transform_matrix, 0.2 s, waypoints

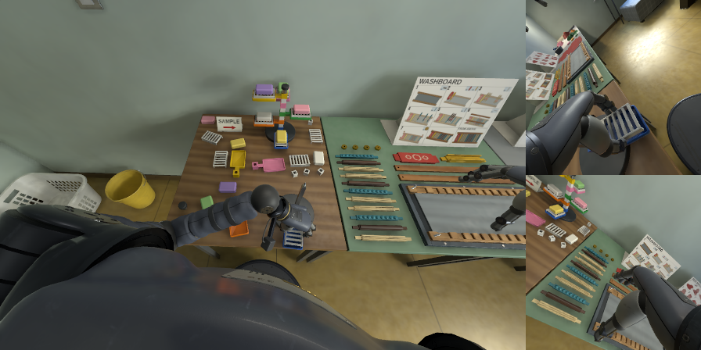R 429 -401 1100, 0 0 -100, 97 25 0, 96, tips 15 -12 123, 21 106 124, 4 106 125, -13 107 122, -28 104 102. L 300 -31 870, 0 0 -100, -19 98 0, 53, tips 15 -12 124, 23 -80 125, 6 -80 125, -10 -42 56, -22 -42 51. Base. Head 18 57. Camera 116 22 1468, 51 17 -84, 31 -95 0
right matrix: -0.252 0.968 0.003 0.429 0.968 0.252 0.000 -0.401 -0.001 0.003 -1.000 1.100; gripper: 0.096; thumb: 0.015 -0.012 0.123; index: 0.021 0.106 0.124; middle: 0.004 0.106 0.125; ring: -0.013 0.107 0.122; little: -0.028 0.104 0.102
left matrix: -0.982 -0.189 -0.002 0.300 -0.189 0.982 0.003 -0.031 0.001 0.003 -1.000 0.870; gripper: 0.053; thumb: 0.015 -0.012 0.124; index: 0.023 -0.080 0.125; middle: 0.006 -0.080 0.125; ring: -0.010 -0.042 0.056; little: -0.022 -0.042 0.051
base: 0.000 0.000 0.000
head: 0.314 1.001

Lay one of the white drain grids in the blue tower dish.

right matrix: -0.252 0.968 0.003 0.429 0.968 0.252 0.001 -0.401 0.000 0.003 -1.000 1.100
left matrix: -0.982 -0.189 -0.001 0.300 -0.189 0.982 0.001 -0.031 0.001 0.001 -1.000 0.870; gripper: 0.038; thumb: 0.017 -0.033 0.121; index: 0.023 -0.068 0.123; middle: 0.006 -0.070 0.123; ring: -0.011 -0.042 0.056
